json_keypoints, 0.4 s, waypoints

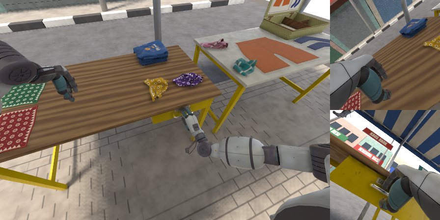R 659 -235 715, 87 13 -47, 47 7 88, 32, tips 22 31 153, 30 84 155, 6 84 154. L 685 302 1007, 1 1 -100, -100 -8 -1, 36, tips 21 -29 153, 30 -86 155, 6 -86 155. Base. Head -12 52. Camera 200 -16 1410, 60 -13 -79, -21 -98 0
{"right": {"points": [555.0, -250.9, 771.4, 647.2, -236.7, 691.6, 671.7, -233.1, 737.7], "thumb": [21.5, 31.4, 153.3], "index": [29.8, 83.8, 154.6], "middle": [5.7, 84.4, 154.1]}, "left": {"points": [683.8, 300.9, 1126.5, 656.9, 299.5, 1006.3, 712.7, 304.2, 1006.8], "thumb": [21.4, -29.5, 152.9], "index": [29.8, -85.8, 154.7], "middle": [5.6, -86.0, 154.7]}, "base": [0.0, 0.0, 0.000], "head": [-0.209, 0.909]}

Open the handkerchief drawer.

{"right": {"points": [554.9, -250.9, 771.5, 649.9, -236.3, 696.8, 668.9, -233.5, 732.5], "thumb": [21.6, 37.7, 153.3], "index": [29.8, 76.4, 154.7], "middle": [5.7, 78.1, 154.2]}, "left": {"points": [683.8, 301.2, 1126.7, 656.9, 299.8, 1006.5, 712.7, 304.5, 1007.0], "thumb": [21.5, -29.9, 153.2], "index": [29.8, -86.0, 154.7], "middle": [5.6, -85.7, 154.2]}, "base": [0.2, 0.0, 0.000]}
